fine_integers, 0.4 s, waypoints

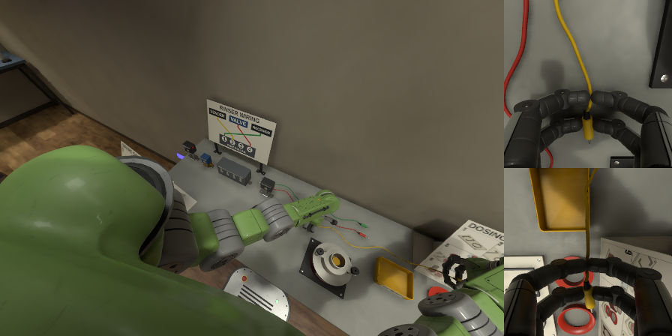R 492 -560 147, 0 0 -100, 100 0 0, 0, tips 18 -8 131, 18 6 132, -18 11 129, -18 -12 130. L 503 -79 -2, 0 -1 -100, -100 4 0, 0, tips 18 10 131, 18 -5 131, -18 -13 131, -18 13 130. Base. Camera 98 34 870, 52 30 -80, 50 -87 0
49213,-56028,14678,22180,22216,-12,0,1844,-782,13096,1842,569,13177,-1842,1131,12940,-1842,-1161,12975,50341,-7912,-228,21791,-22620,109,0,1839,1021,13100,1842,-545,13119,-1842,-1343,13057,-1842,1349,13038,0,0,0

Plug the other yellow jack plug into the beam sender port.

49321,-56095,14800,22179,22216,-15,45,1852,132,12448,1842,-1056,12020,-1842,-126,12247,-1842,163,12252,50165,-7803,248,21793,-22632,15,0,1839,21,12400,1842,855,12019,-1842,157,12157,-1842,-151,12138,-10,7,1
